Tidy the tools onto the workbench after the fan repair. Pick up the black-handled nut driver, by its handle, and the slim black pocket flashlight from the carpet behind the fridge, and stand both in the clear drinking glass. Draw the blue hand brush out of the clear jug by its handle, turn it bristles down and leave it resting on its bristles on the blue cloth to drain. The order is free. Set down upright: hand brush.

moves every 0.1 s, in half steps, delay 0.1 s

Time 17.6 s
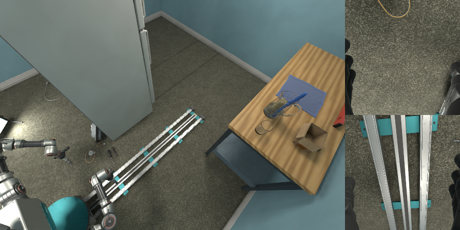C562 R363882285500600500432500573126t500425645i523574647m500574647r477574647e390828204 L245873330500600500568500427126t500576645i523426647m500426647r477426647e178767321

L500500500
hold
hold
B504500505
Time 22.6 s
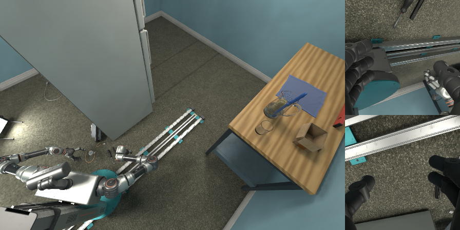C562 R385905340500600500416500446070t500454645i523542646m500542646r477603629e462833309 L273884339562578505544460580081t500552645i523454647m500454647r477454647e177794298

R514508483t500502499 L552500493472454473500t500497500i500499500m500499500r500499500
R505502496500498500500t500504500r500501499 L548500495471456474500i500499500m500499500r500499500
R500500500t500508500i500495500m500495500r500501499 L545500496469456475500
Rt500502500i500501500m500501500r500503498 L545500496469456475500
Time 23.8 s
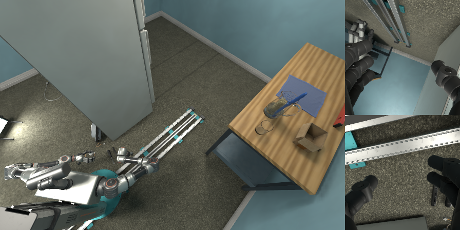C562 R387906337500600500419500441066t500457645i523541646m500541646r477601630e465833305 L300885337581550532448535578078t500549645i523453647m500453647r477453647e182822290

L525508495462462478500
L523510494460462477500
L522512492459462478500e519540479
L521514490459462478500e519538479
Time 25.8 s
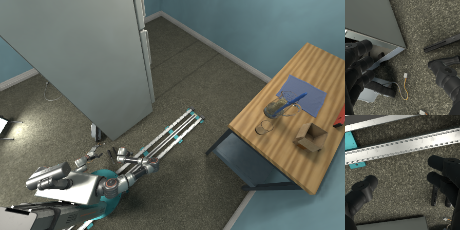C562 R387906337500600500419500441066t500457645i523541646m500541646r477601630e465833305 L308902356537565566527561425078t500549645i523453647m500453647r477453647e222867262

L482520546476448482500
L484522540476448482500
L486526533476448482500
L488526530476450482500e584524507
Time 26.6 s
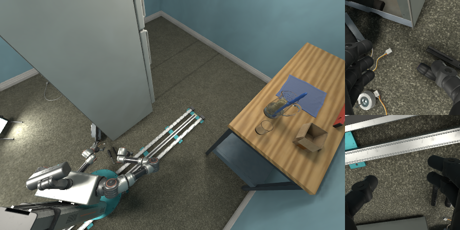C562 R387906337500600500419500441066t500457645i523541646m500541646r477601630e465833305 L301914371509582556589519458078t500549645i523453647m500453647r477453647e258880263

L504536505473450483500
L508536503473450483500
L509536497472450484500e575496527
L514536493471450486500e551498535
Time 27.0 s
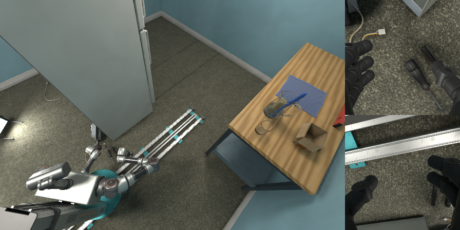C562 R387906337500600500419500441066t500457645i523541646m500541646r477601630e465833305 L302922371503592540600500493078t500549645i523453647m500453647r477453647e277881267

L519536489470452488500e521502545
L521536485467452488500e513500546
L519530481467454493500e514498545
L519524479467460495500e509498541
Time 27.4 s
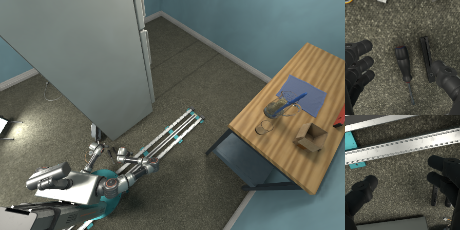C562 R387906337500600500419500441066t500457645i523541646m500541646r477601630e465833305 L306930368501598518595494531078t500549645i523453647m500453647r477453647e284881275

L516516482473470497500e501500536
L511510486481478500500e494500527
L504506493490488501500e493500515
L501502498
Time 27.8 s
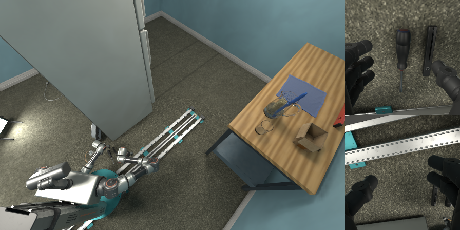C562 R387906337500600500419500441066t500457645i523541646m500541646r477601630e465833305 L309934364500600501586500551078t500549645i523453647m500453647r477453647e285880283

hold
hold
L504522498t500498500i500502500m500502500r500502500
L506544494t500492500i500508500m500508500r500508500
L508556491500498500500t500488500i500512500m500512500r500512500
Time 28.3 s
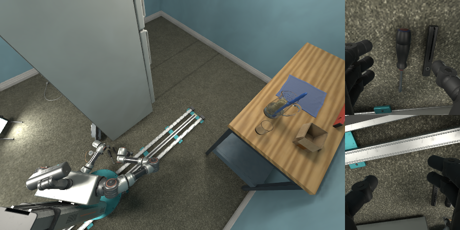C562 R387906337500600500419500441066t500457645i523541646m500541646r477601630e465833305 L309936364500600500586500552077t500549645i523453647m500453647r477453647e284880283

L510558492
L508554495t500496500i500505500m500505500r500505500
L505548496t500496500i500503500m500503500r500503500e493502503
L502544497501498498500t500496499i500503499m500503499r500503499e492502505
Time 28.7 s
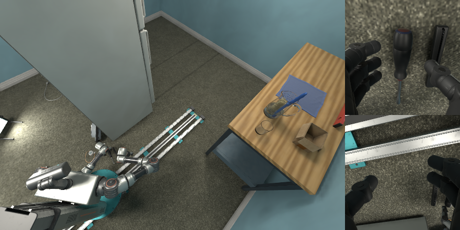C562 R387906337500600500419500441066t500457645i523541646m500541646r477601630e465833305 L311948362500600500585500552057t500539645i523464647m500464647r477464647e285880283

L501542498t500498500i500501500m500501500r500501500
L500536500t500497500i500502500m500502500r500502500
L500532500t500499500i500500501m500500501r500500501
L500518500i500500499m500499500r500499500
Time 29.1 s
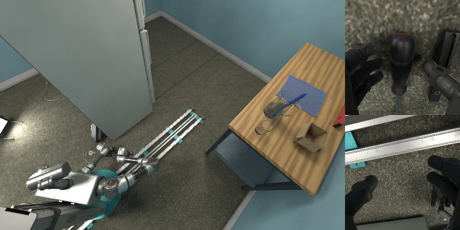C562 R387906337500600500419500441066t500457645i523541646m500541646r477601630e465833305 L312957362500600500585500553052t500536645i523466647m500466647r477466647e284880284

L500506500i500499500m500499500r500499500
hold
Lt500497500i500503500m500503500r500503500
Lt500495500i500505500m500505500r500505500
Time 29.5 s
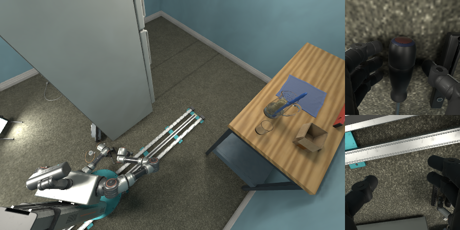C562 R387906337500600500419500441066t500457645i523541646m500541646r477601630e465833305 L311960362500600500585500553052t500535645i523466647m500466647r477466647e284880285

Lt500495500i500505500m500505500r500505500
Lt500495500i500505500m500506500r500506500
Lt500494500i500505500m500506500r500506500
Lt500494500i500505500m500506500r500506500
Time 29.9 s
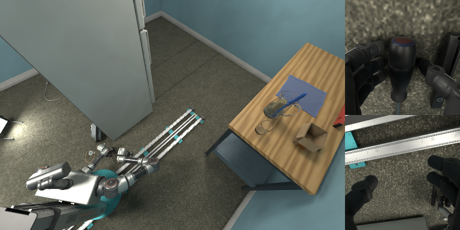C562 R387906337500600500419500441066t500457645i523541646m500541646r477601630e465833305 L311960362500600500585500553041t500530645i523472647m500472647r477472647e284880285

Lt500494500i500505500m500506500r500506500
Lt500494500i500505500m500506500r500506500
Lt500494500i500505500m500506500r500506500
Lt500494500i500505500m500506500r500506500
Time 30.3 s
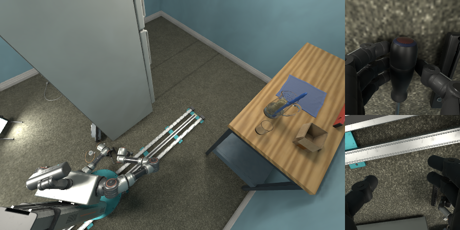C562 R387906337500600500419500441066t500457645i523541646m500541646r477601630e465833305 L311960362500600500585500553028t500524645i523477647m500478647r477479647e284880285

Lt500500499i500505500m500501499r500506499
Lt500494498i500502499m500504498r500503499
Lt500485494i500506498m500508497r500506497
Lt500476490i500509496m500512496r500510496
Lt500475489i500511496m500513496r500512496
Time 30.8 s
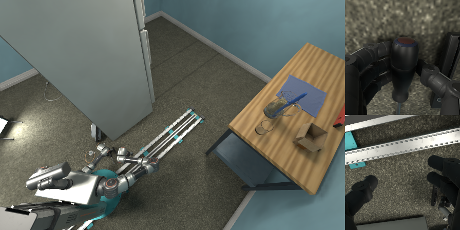C562 R387906337500600500419500441066t500457645i523541646m500541646r477601630e465833305 L311960362500600500585500553025t500523645i523480646m500480647r477481647e284880285

Lt500477490m500514496r500512496
hold
Lt500478491
hold
L500494500
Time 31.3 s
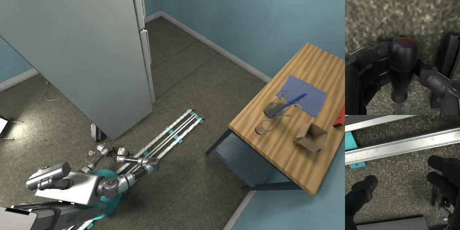C562 R387906337500600500419500441066t500457645i523541646m500541646r477601630e465833305 L311960362500600500585500553023t500521644i523480646m500480647r477481647e284880285

L500472500
L503446499
L503424499499500502500e502500489
R497502501t500503500i500497500m500497500 L499410502e501500491
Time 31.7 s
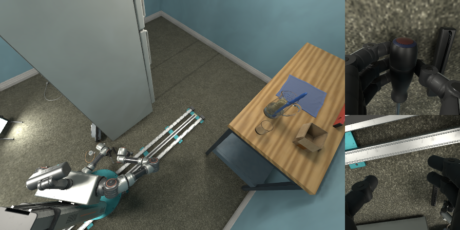C562 R387906337500600500419500441066t500457645i523541646m500541646r477601630e465833305 L312952362500600500585499553023t500521644i523480646m500480647r477481647e285880283

R478514508t500504500r500501499 L491402503505504503500e499500487
R457528515t500502500i500498500m500498500 L482400505513508509500e492502483
R433542523500502500500t500504500i500497500m500497500 L470400509524512515500e475504479
R416552527t500501500i500499500m500499500r500502498 L459398512533516519500e459506476
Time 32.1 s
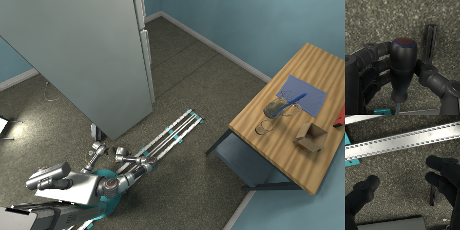C562 R381911339500600500419500441061t500460645i523538647m500538647r477601631e461836308 L309930363496600508587500550023t500521644i523480646m500480647r477481647e284881280

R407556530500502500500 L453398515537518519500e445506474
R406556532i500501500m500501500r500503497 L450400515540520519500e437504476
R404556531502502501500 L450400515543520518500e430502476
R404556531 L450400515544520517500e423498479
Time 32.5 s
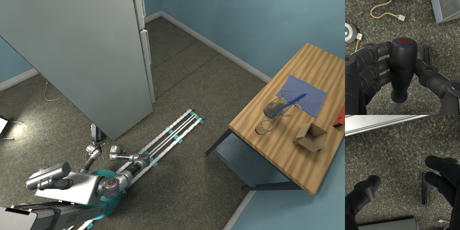C562 R360923346500600499418500443059t500461645i523538647m500538647r477600631e442846317 L299908366486592537593499537023t500521644i523480646m500480647r477481647e273882274

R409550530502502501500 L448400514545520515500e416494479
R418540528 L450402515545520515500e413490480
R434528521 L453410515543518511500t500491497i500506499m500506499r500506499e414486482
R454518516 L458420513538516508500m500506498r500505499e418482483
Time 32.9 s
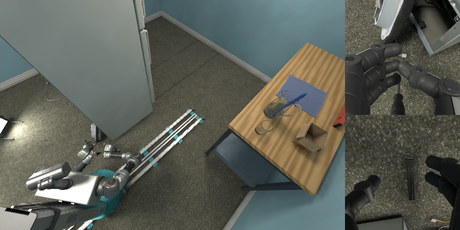C562 R341933352500600499417500444059t500461645i523538647m500538647r477600631e420852322 L288886370484573567597500523000t500503637i523490643m500490644r477493643e256881270

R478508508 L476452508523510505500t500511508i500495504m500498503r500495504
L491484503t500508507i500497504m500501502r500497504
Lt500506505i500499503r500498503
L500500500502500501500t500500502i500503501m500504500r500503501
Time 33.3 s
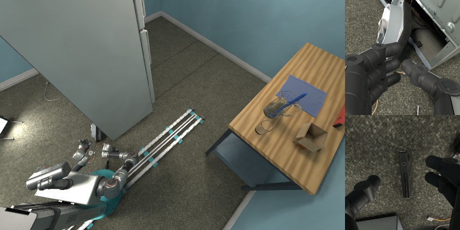C562 R337935354500600500417500444059t500461645i523538647m500538647r477600631e414853323 L283877371487563577599500517001t500509643i523489646m500489646r477491646e245878268

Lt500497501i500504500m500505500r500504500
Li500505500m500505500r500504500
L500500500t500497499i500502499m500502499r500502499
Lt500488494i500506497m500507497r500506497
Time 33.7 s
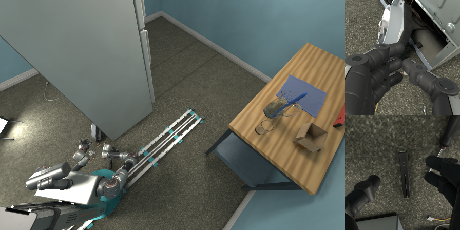C562 R337935354500600500417500444059t500461645i523538647m500538647r477600631e414853323 L283877371487562577599500517000t500508645i523494647m500493647r477495646e245878267

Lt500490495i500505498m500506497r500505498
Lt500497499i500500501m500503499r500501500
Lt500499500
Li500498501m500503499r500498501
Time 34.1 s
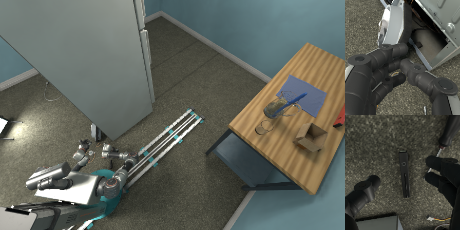C562 R337935354500600500417500444059t500461645i523538647m500538647r477600631e414853323 L283877371487562577599500517000t500505644i523497645m500492647r477499645e245878267

Lt500499499
hold
Rt500501500i500499500m500499500r500502498
R497518505499500502500t500507500i500493500m500493500 Lt500504501i500494501m500498500r500494502
R491540511497498505500 Lt500519502i500479502m500485501r500483502
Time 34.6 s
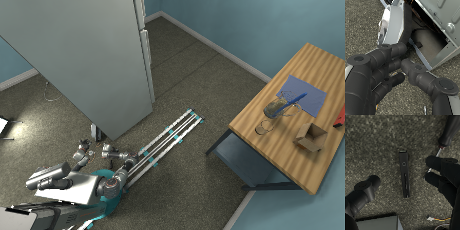C562 R337935354499600500417499444059t500461645i523538647m500538647r477600631e414853323 L283877371487562577599500517000t500506644i523495646m500492647r477497646e245878267

R489556514497498505500t500507499r500501499 Lt500531502i500465501m500471500r500470502
R489562517497498505500t500502500i500498500m500498500r500503497 Lt500533500i500472500m500468499r500467500
R491562513497500505500t500505500i500495500m500495500r500503497 Lt500525498i500482499
R495556508500500504500t500507499i500494499m500494499r500502498 Li500489499r500484499
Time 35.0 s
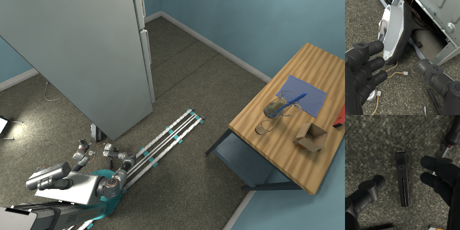C562 R335948357496600496418495443046t500467645i523531647m500531647r477599632e408856322 L283877371487562577599500517053t500535646i523465648m500464647r477467648e245878267

R498550503t500500501i500499500m500499500r500503497 Lt500508499r500492499
R497544501t500502500i500498500m500498500
R500530500500500500500t500509498i500493499m500493499r500502498
Rt500501500i500499500m500499500r500504496
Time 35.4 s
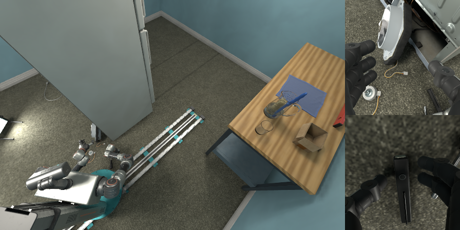C562 R334958358495600496418493443039t500471645i523528646m500528646r477598633e401859319 L283877371487562577599500517070t500545645i523457647m500457646r477457647e245878267

Rr500504496
Rr500506494
hold
R499502502r500506494
R499506502499500502500r500504496
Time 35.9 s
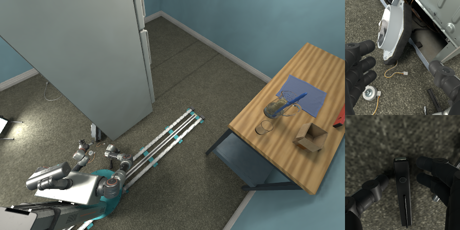C562 R334959358495600496418493443037t500472645i523527646m500527646r477599633e400860318 L283877371487562577599500517071t500545645i523457647m500456646r477456647e245878267

R498508499
R498508499
R500510500
R500500500
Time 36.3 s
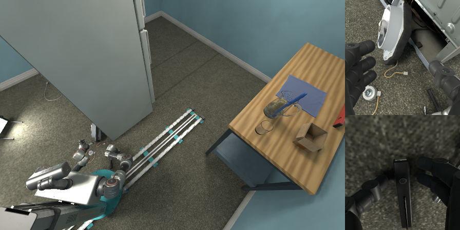C562 R334960358494600496418493443037t500472645i523527646m500527646r477598633e399860318 L283877371487562577599500517071t500545645i523457647m500456646r477456647e245878267

Rr500504496
hold
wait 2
Rr500504496
Rt500504500i500496500m500496500
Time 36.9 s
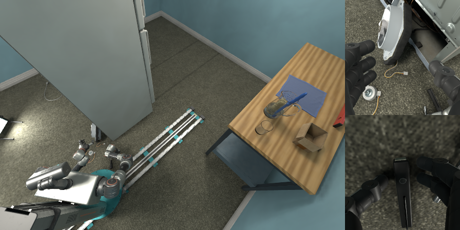C562 R334960358494600496418493443038t500471645i523527646m500527646r477598633e399860318 L283877371487562577599500517071t500545645i523457647m500456646r477456647e245878267

R500502500
R498504499t500504500i500496500m500496500r500505496
Rt500504500i500496500m500496500
Rt500504500i500496500m500496500
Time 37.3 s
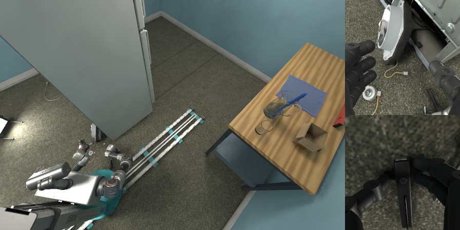C562 R334960358494600496418493443031t500474645i523523646m500523646r477599632e399860318 L283877371487562577599500517071t500545645i523457647m500456646r477456647e245878267

Rt500504500i500496500m500496500
Rt500504500i500496500m500496500
Rt500504500i500496500m500496500
Rt500504500i500496500m500496500
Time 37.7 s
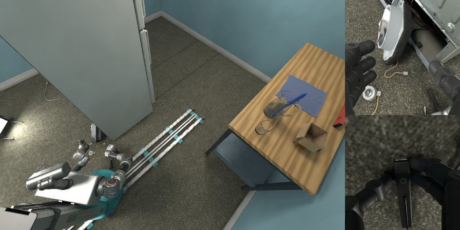C562 R334960358494600496418493443023t500477645i523518646m500518646r477602630e399860318 L283877371487562577599500517071t500545645i523457647m500456646r477456647e245878267

Rt500504500i500496500m500496500
Rt500504500i500496500m500496500
Rt500502500i500496500m500496500
Rt500499500i500495500m500501500
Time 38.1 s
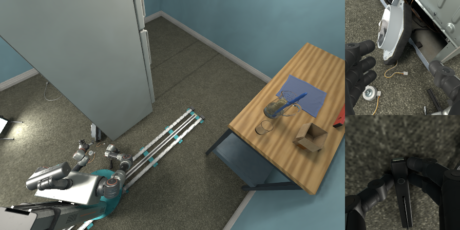C562 R334960358494600496418493443018t500480645i523514646m500515647r477602630e399860318 L283877371487562577599500517071t500545645i523457647m500456646r477456647e245878267

Rt500506498i500496498m500496498r500500499
Rt500515495i500491496m500489496r500497502
Rt500523490i500485493m500483493r500495504
Rt500523490r500494505
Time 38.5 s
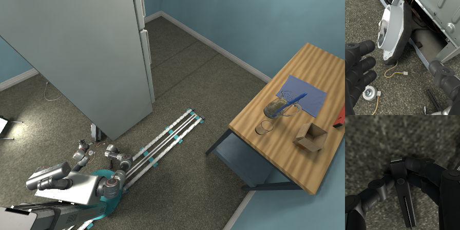C562 R334960358494600496418493443015t500481644i523512646m500514646r477597634e399860318 L283877371487562577599500517071t500545645i523457647m500456646r477456647e245878267

Rm500482492r500495503
R500500500i500486494r500497502
R500480500r500497502
R500450500r500494504
